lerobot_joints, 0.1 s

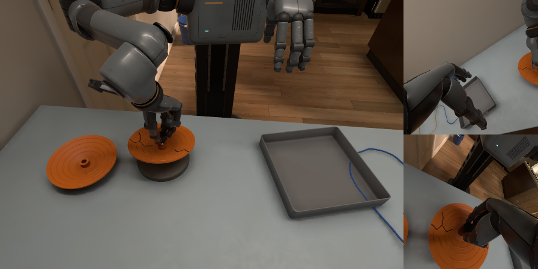R joints 74 64 -61 88 118 -100 -106, 562 -232 85, 20 -4 -98, -83 52 -19, 20, tips 16 28 124, 25 67 126, 6 62 124, -13 42 57. L joints 95 58 -59 121 77 -96 82, 520 27 275, 0 0 -100, -100 0 0, 96, tips 17 13 122, 29 -106 123, 6 -107 125, -18 -107 121. Torso joints 516. Base. Camera 976 -169 517, -68 6 -73, 9 100 0
{"right_j1.pos": 74.3, "right_j2.pos": 64.1, "right_j3.pos": -61.2, "right_j4.pos": 88.4, "right_j5.pos": 118.1, "right_j6.pos": -100.3, "right_j7.pos": -106.3, "right_grip.pos": 21, "right_thumb_x.pos": 16.2, "right_thumb_y.pos": 27.5, "right_thumb_z.pos": 123.7, "right_index_x.pos": 25.3, "right_index_y.pos": 66.5, "right_index_z.pos": 125.7, "right_middle_x.pos": 5.6, "right_middle_y.pos": 62.4, "right_middle_z.pos": 124.5, "right_ring_x.pos": -13.5, "right_ring_y.pos": 42.0, "right_ring_z.pos": 57.2, "left_j1.pos": 94.9, "left_j2.pos": 57.8, "left_j3.pos": -58.7, "left_j4.pos": 121.1, "left_j5.pos": 76.7, "left_j6.pos": -96.1, "left_j7.pos": 82.1, "left_grip.pos": 100, "left_thumb_x.pos": 16.9, "left_thumb_y.pos": 12.7, "left_thumb_z.pos": 122.0, "left_index_x.pos": 29.1, "left_index_y.pos": -106.0, "left_index_z.pos": 123.5, "left_middle_x.pos": 5.6, "left_middle_y.pos": -106.9, "left_middle_z.pos": 124.6, "left_ring_x.pos": -18.0, "left_ring_y.pos": -107.0, "left_ring_z.pos": 121.0, "t1.pos": 515.9, "forward.pos": 0.0, "left.pos": 0.0, "turn_left.pos": 0.0}

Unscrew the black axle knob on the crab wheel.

{"right_j1.pos": 74.0, "right_j2.pos": 64.6, "right_j3.pos": -61.0, "right_j4.pos": 88.7, "right_j5.pos": 118.2, "right_j6.pos": -99.9, "right_j7.pos": -105.7, "right_grip.pos": 6, "right_thumb_x.pos": 18.2, "right_thumb_y.pos": 40.5, "right_thumb_z.pos": 120.7, "right_index_x.pos": 24.3, "right_index_y.pos": 54.5, "right_index_z.pos": 122.7, "right_middle_x.pos": 5.6, "right_middle_y.pos": 55.9, "right_middle_z.pos": 122.0, "right_ring_x.pos": -13.5, "right_ring_y.pos": 43.0, "right_ring_z.pos": 56.2, "left_j1.pos": 95.0, "left_j2.pos": 57.7, "left_j3.pos": -58.7, "left_j4.pos": 121.1, "left_j5.pos": 76.7, "left_j6.pos": -96.2, "left_j7.pos": 82.2, "left_grip.pos": 100, "left_thumb_x.pos": 16.9, "left_thumb_y.pos": 12.7, "left_thumb_z.pos": 122.0, "left_index_x.pos": 29.1, "left_index_y.pos": -106.0, "left_index_z.pos": 123.5, "left_middle_x.pos": 5.6, "left_middle_y.pos": -106.9, "left_middle_z.pos": 124.6, "left_ring_x.pos": -18.0, "left_ring_y.pos": -107.0, "left_ring_z.pos": 121.0, "t1.pos": 516.0, "forward.pos": 0.0, "left.pos": 0.0, "turn_left.pos": 0.0}
